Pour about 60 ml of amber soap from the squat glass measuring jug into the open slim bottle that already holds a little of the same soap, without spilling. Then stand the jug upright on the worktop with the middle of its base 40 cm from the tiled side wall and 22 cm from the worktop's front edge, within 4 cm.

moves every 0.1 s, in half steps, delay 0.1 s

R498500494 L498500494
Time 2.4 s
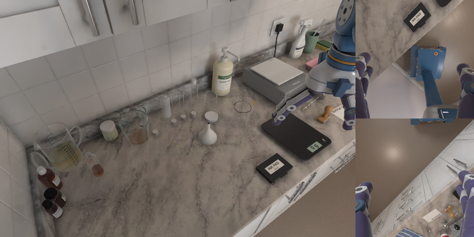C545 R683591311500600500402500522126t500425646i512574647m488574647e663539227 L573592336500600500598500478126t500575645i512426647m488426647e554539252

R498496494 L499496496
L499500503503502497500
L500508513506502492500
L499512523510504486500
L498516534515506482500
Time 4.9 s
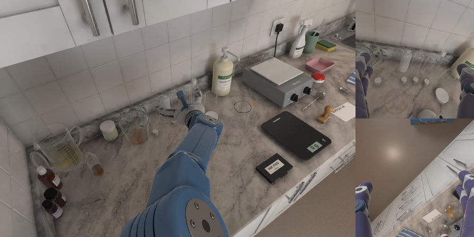C545 R683591311500600500402500522126t500425646i512574647m488574647e663539227 L492621388465532588588478543126t500575645i512426647m488426647e495565261

L393554417490450514500
L407550415487454513500
L423542418485460513500
L435534424487466511500
L449526434489472510500
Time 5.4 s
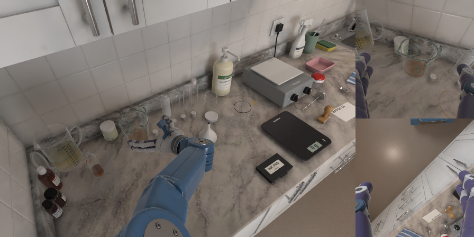C545 R682591311500600500402500522126t500425646i512574647m488574647e663539227 L469635369431533565566493574126t500575645i512426647m488426647e486575259

L461518443490478508500
L472510459493484504500
L481502473
hold
L492496488498498501500
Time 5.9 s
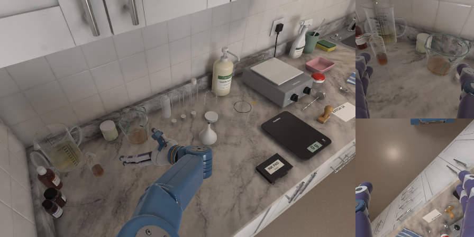C545 R683591311500600500402500522126t500425646i512574647m488574647e663539227 L463640360422534553556499583126t500575645i512426647m488426647e483579258

hold
hold
hold
hold
L489494487
L491492486
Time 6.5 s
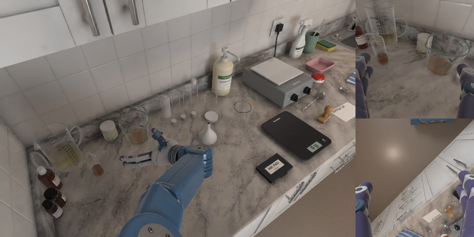C545 R682591311500600500402500522126t500425646i512574647m488574647e663539227 L463640360422534552555500583126t500575645i512426647m488426647e484579258

L491494486
hold
hold
L502502506501504504500
L512508525505508509500
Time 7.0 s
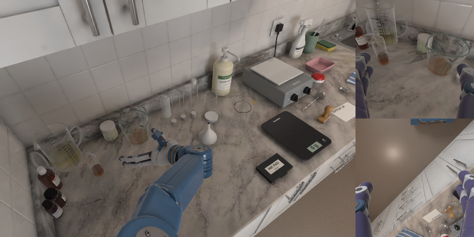C545 R683591311500600500402500522126t500425646i512574647m488574647e663539227 L463639359422534552555500583126t500575645i512426647m488426647e483579258

L525520551508514512500
L531532568510518511500
L519540565508516510500
L504542551506512506500
L492534532504506505500
